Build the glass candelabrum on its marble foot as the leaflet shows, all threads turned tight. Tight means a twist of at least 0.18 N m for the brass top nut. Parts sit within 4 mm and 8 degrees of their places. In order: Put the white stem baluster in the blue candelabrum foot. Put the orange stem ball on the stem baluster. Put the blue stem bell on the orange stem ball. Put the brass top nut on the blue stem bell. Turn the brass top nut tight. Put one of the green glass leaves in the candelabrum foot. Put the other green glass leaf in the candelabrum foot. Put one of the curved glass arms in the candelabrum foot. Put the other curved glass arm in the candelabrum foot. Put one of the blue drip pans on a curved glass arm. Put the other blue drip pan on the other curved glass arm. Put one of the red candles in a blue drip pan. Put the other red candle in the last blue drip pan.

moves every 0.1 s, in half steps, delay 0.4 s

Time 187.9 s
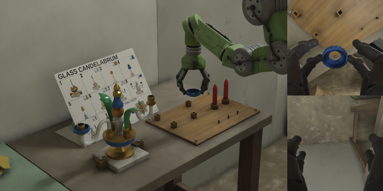C524 R651685764500600500423500436126t518426647i518574647m482574647r482426647e659646691 L540688677499600500600501504065t519541647i518460647m482467648r482533647e582638613

L409466451499478503500
L415474456499478503500
L425486460499480503500
L440500468499484503500
L455512475499488503500
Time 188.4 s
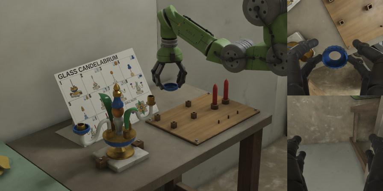C524 R650685764500600500423500436126t518426647i518574647m482574647r482426647e659646691 L516677665499600499597501524065t519541647i518460647m482467648r482533647e574635616

L476518485
L491516493
L499510498
L502502499
hold
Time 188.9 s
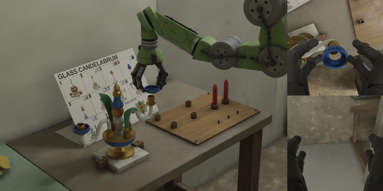C524 R650685764500600500423500436126t518426647i518574647m482574647r482426647e659646691 L500677657499600498593502538065t519541647i518460647m482467648r482533647e564632618

hold
hold
hold
hold
hold
L502498499
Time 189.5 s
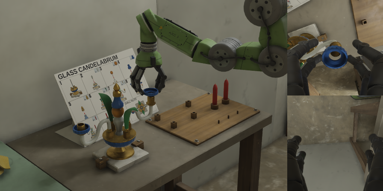C524 R650685764500600500423500436126t518426647i518574647m482574647r482426647e659646691 L499679657498600498593503538065t519541647i518460647m482467648r482533647e564634618

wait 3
L502502499
L502506499
L502508499501498502500
L501508497
L501508497
L501510497
L501512497
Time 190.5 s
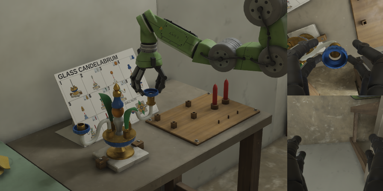C524 R650685764500600500423500436126t518426647i518574647m482574647r482426647e659646691 L499680657498600498593503538065t519541647i518460647m482467648r482533647e564634618

L501512497
L501510497
L502510499
L502510499
L501510497
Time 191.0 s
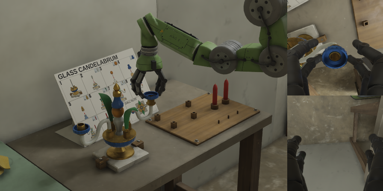C524 R650685764500600500423500436126t518426647i518574647m482574647r482426647e659646691 L499683657497600498592503538065t519541647i518460647m482467648r482533647e564636618

L501510497
L501510497
L501508497
L501506497
Le495510504
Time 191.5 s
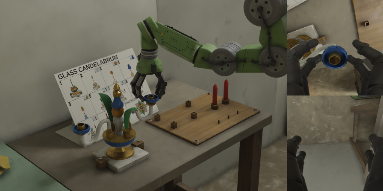C524 R650685764500600500423500436126t518426647i518574647m482574647r482426647e659646691 L499686657497600498592503538065t519541647i518460647m482467648r482533647e565638617

hold
hold
Lm500502499r500499499
Lm500501500r500499500
Lt500501500m500500501r500501500
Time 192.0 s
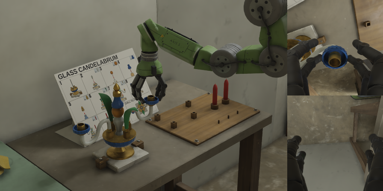C524 R650685764500600500423500436126t518426647i518574647m482574647r482426647e659646691 L499687657497600498592503539065t519541647i518460647m482467648r482533647e565639617

Li500499500m500500501
Lt500499500i500501500m500501500
Lt500498500i500502500m500501499
hold
L500496500i500501500
L496484508t500499500r500499500
L495472517500502500500
L500462530500504500500
L510460541498508501500m500497500r500503500
L532464557496516501500m500495500r500505500
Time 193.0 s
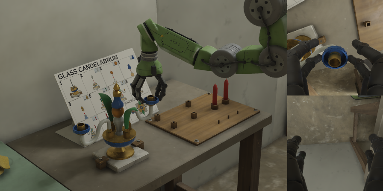C524 R650685764500600500423500436126t518426647i518574647m482574647r482426647e659646691 L499687657497600498592503539063t519540647i518461647m482465647r482535647e565639617

L555472568494524502500
L574486572494530502500
L583496573494532502500
L587504574494534500500
L588510571494534500500
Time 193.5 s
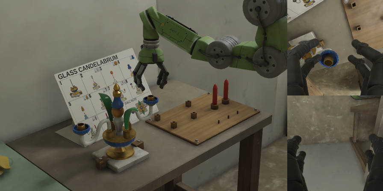C524 R650685764500600500423500436126t518426647i518574647m482574647r482426647e659646691 L503678669496600496595505530062t519539647i518461647m482462647r482537647e563633622

L589516568492534501500
L589520567492534501500
L588522565493534498500
L587526563493534498500
L589532562493534498500
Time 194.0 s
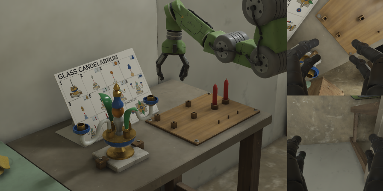C524 R651685764500600500423500436126t518426647i518574647m482574647r482426647e659646691 L524679688492599491600508500062t519539647i518461647m482461647r482539647e570632630

L589536560493532498500
L586540559493532498500
L583546556493532498500
L580554553493530498500
L575562550493528498500
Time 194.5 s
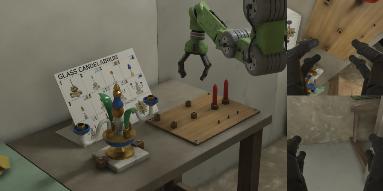C524 R651685764500600500423500436126t518426647i518574647m482574647r482426647e659646691 L548686706489598485595506469062t519539647i518461647m482461647r482539647e577632640

L563570542495522498500
L547574530497516497500
L526570514499510498500
L510560503
L501542497504502499500
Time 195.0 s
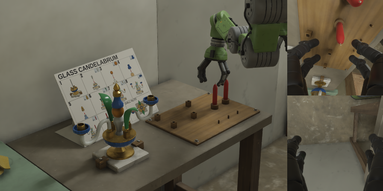C524 R651685764500600500423500436126t518426647i518574647m482574647r482426647e659646691 L568700720485597480583501444062t519539647i518461647m482461647r482539647e584633654

L497524497
L497510497
hold
hold
hold
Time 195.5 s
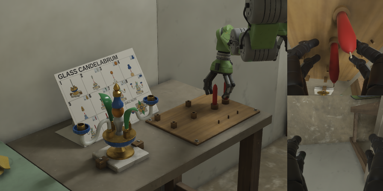C524 R651685764500600500423500436126t518426647i518574647m482574647r482426647e659646691 L574715724485597480579499439062t519539647i518461647m482461647r482539647e587637661

hold
hold
L499498496
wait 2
Lm500502500r500499500
Lm500513500r500487500
Lm500511501r500489501
Lm500511501r500489501
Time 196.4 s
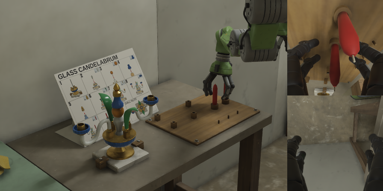C524 R651685764500600500423500436126t518426647i518574647m482574647r482426647e659646691 L573716724485597480579500439062t519539647i518461647m482461647r482539647e587638660

Lm500511500r500489500
Lm500512500r500488500
Lm500513499r500488499
Lm500510499r500490499
hold
Lm500509497r500490497
